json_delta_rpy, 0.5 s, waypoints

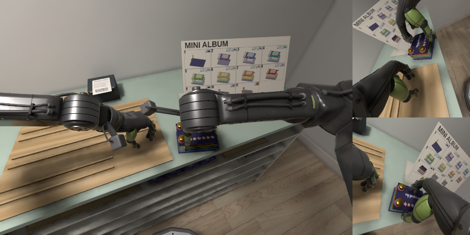R 411 -1 889, 3 1 -100, 100 -8 3, 67, tips 15 6 124, 24 87 126, 6 87 125, -10 40 66, -21 39 59. L 386 146 852, 1 -3 -100, -77 63 -3, 33, tips 15 -23 124, 24 -71 125, 6 -71 125, -10 -40 66, -21 -39 60. Base. Head 6 46. Camera 102 10 1267, 69 7 -72, 10 -100 0

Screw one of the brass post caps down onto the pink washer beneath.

{"right": {"position": {"x": 12.3, "y": -45.4, "z": 1.6}, "rotation": {"roll": 1.2, "pitch": -4.1, "yaw": 33.5}, "thumb": {"thumb_x": 0.1, "thumb_y": 0.1, "thumb_z": 0.0}, "index": {"index_x": 0.0, "index_y": 0.2, "index_z": 0.0}, "middle": {"middle_x": 0.0, "middle_y": 0.2, "middle_z": 0.0}, "ring": {"ring_x": -0.1, "ring_y": 0.2, "ring_z": -0.2}, "little": {"little_x": 0.3, "little_y": 0.0, "little_z": 0.0}}, "left": {"position": {"x": 3.0, "y": -28.9, "z": 37.3}, "rotation": {"roll": 0.1, "pitch": -0.5, "yaw": 27.5}, "thumb": {"thumb_x": 0.1, "thumb_y": 0.2, "thumb_z": 0.0}, "index": {"index_x": 0.0, "index_y": -0.1, "index_z": 0.0}, "middle": {"middle_x": 0.0, "middle_y": -0.4, "middle_z": 0.0}, "ring": {"ring_x": 0.0, "ring_y": 0.1, "ring_z": -0.1}, "little": {"little_x": 0.2, "little_y": 0.0, "little_z": 0.1}}, "base": {"forward": 0.0, "left": -0.1, "turn_left": 0.0}}
